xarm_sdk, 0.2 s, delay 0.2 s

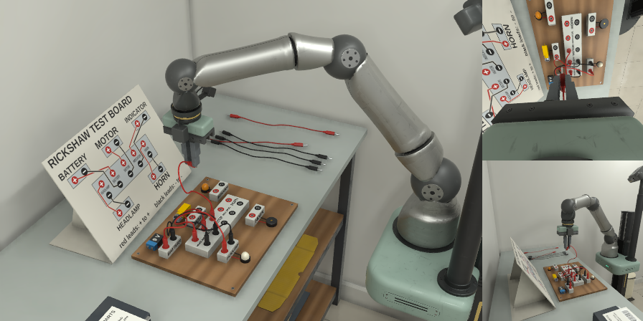R 565 256 233, 0 -4 -100, -100 3 0, 10. Camera -100 1265 1048, 39 -73 -56, -89 -46 -2
arm.set_servo_cartesian([565.3, 256.3, 233.4, 179.9, -2.3, -91.5])
arm.set_gripper_position(79)

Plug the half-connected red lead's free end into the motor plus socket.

arm.set_servo_cartesian([578.0, 242.9, 191.8, 180.2, 14.4, -85.4])
arm.set_gripper_position(3)
